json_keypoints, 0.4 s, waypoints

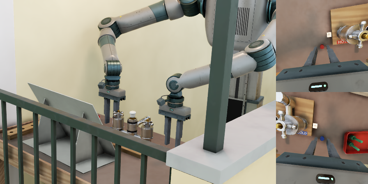R 480 -429 42, 0 0 -100, -18 -98 0, 41. L 548 -79 42, 0 0 -100, -17 -98 0, 41. Base. Camera 2038 576 701, -84 -47 -26, -50 87 4
{"right": {"points": [479.8, -428.5, 161.8, 485.7, -398.4, 41.8, 474.7, -458.8, 41.8]}, "left": {"points": [547.6, -79.4, 161.9, 542.7, -109.6, 41.9, 553.3, -49.1, 41.9]}, "base": [0.0, 0.0, 0.000]}

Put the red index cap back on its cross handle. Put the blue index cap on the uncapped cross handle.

{"right": {"points": [480.3, -429.2, 134.6, 486.3, -399.1, 14.6, 475.2, -459.5, 14.6]}, "left": {"points": [547.8, -79.2, 134.3, 542.9, -109.4, 14.3, 553.5, -48.9, 14.4]}, "base": [-0.1, -0.1, 0.000]}
